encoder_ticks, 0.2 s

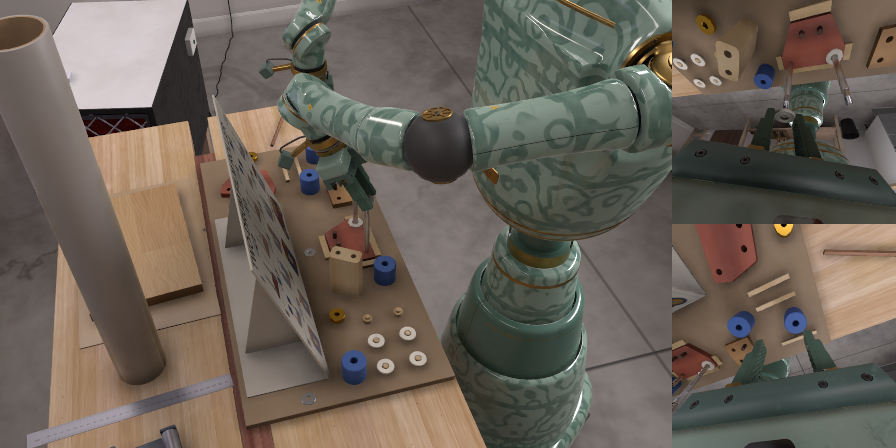R joints 90 67 -113 116 -126 81 -136, 367 -325 114, -1 0 -100, -26 -97 1, 52. L joints 88 -6 -105 68 148 -116 82, 362 -34 163, -39 23 -89, -50 -87 0, 26. Torso joints 442. Base. Camera 679 791 959, -21 -68 -70, -94 33 -3
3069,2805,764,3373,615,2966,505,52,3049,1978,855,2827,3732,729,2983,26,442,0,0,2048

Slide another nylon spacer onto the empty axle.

3069,2805,764,3373,615,2966,505,52,3039,1976,853,2820,3719,735,2976,0,442,0,0,2048
